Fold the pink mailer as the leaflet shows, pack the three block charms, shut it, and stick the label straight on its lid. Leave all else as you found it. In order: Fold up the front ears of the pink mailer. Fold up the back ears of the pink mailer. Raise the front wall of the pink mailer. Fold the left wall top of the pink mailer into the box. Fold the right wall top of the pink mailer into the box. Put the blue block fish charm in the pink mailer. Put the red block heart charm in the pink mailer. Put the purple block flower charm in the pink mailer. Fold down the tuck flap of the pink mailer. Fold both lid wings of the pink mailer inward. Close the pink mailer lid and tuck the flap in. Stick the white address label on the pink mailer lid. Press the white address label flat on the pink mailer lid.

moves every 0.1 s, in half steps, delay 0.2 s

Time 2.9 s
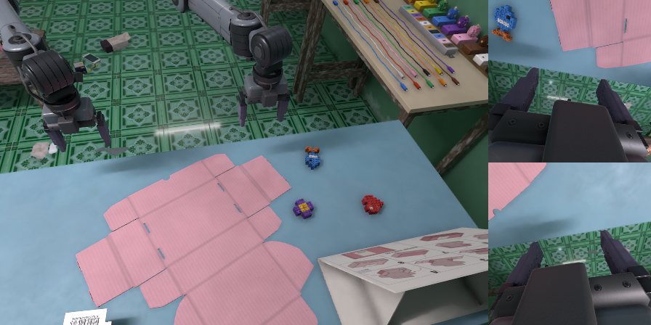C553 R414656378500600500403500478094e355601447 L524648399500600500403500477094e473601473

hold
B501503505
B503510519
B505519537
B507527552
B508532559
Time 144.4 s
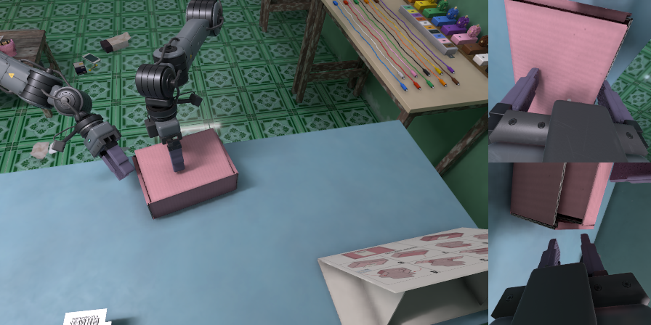C553 R440667364560555441554418479036e329595413 L467665378507598483458518589093e481621475

hold
hold
hold
hold
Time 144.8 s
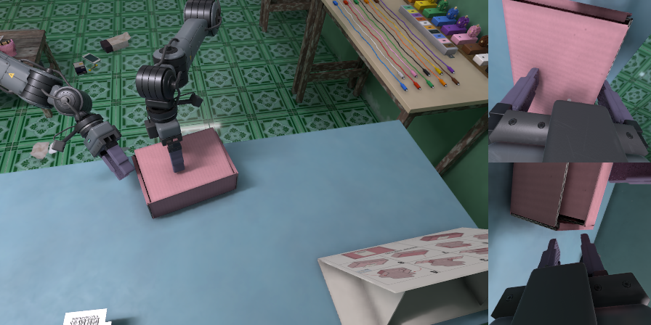C553 R440667364560555441554418479036e329595413 L467665378507599485458516589093e481620474

R502502499
hold
hold
hold
L497496508
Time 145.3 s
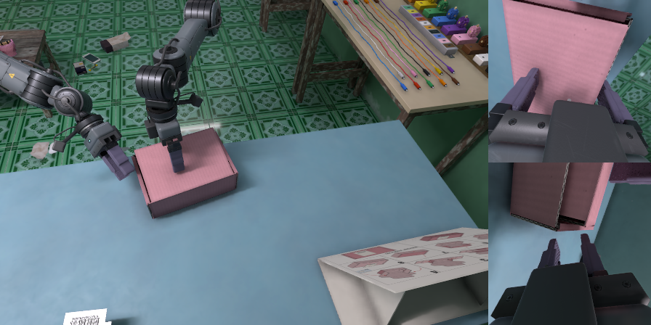C553 R440667364560555441554418479036e329595413 L467665378507599485458516589093e481620474

R499496498 L495496518497500499500
R494478496499506494500 L493502523494498496500
R489456490500510487500 L491508522491498495500
R485442478502516481500e479480501 L493516512486500493500
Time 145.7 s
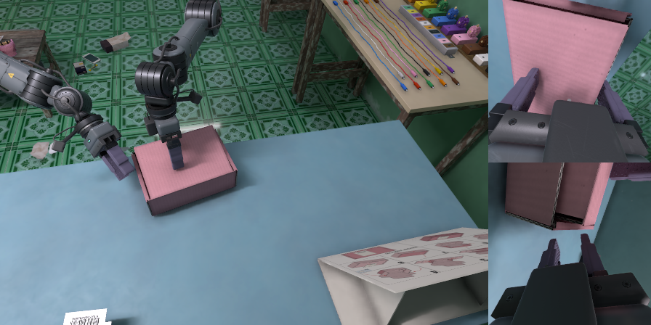C553 R440665364560553440551417478036e328595413 L466664381508598483458519589093e482622478

R485434467502520477500e480480501 L496526502480502492500
R488436466501520475500 L501534497480500490500
R488448470500518478500 L501550502480500492500
R490472485500512487500 L499564507483500493500
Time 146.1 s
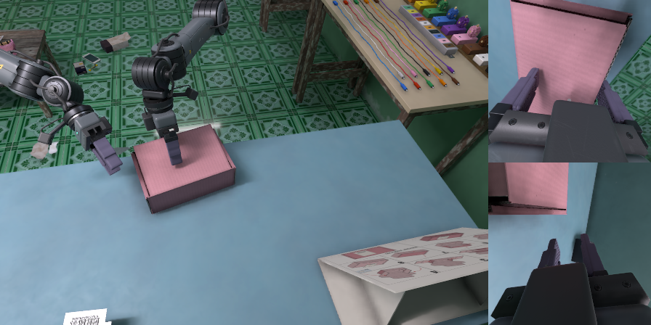C553 R437651357559544433534411471036e324591413 L466665381513595472459531586093e488624482

R495504504501500502500 L495502504500500500500
hold
hold
L508498494491500495500
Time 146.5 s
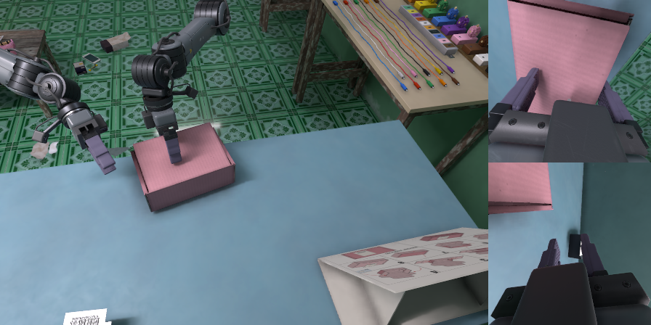C553 R436650356558543431530410469036e324592414 L464665382512595473459530586093e487625482

hold
hold
R500524524499490512500
R505546544499480525500
